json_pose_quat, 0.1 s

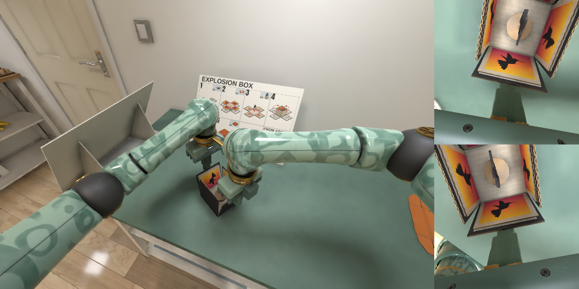R 432 -61 883, 1 0 -100, 61 -79 1, 0. L 559 31 884, 0 0 -100, -61 79 0, 0. Base. Camera 173 -1 1326, 75 -1 -66, -1 -100 0
{"right": {"position": [0.432, -0.061, 0.883], "rotation": [0.003, 0.947, 0.322, 0.006], "gripper": 0.000}, "left": {"position": [0.559, 0.031, 0.884], "rotation": [0.001, -0.324, 0.946, -0.001], "gripper": 0.000}, "base": [0.000, 0.000, 0.000]}

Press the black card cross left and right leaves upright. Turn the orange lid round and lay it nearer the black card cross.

{"right": {"position": [0.443, -0.052, 0.883], "rotation": [0.002, 0.947, 0.321, 0.005]}, "left": {"position": [0.547, 0.023, 0.884], "rotation": [-0.001, -0.324, 0.946, 0.000]}}
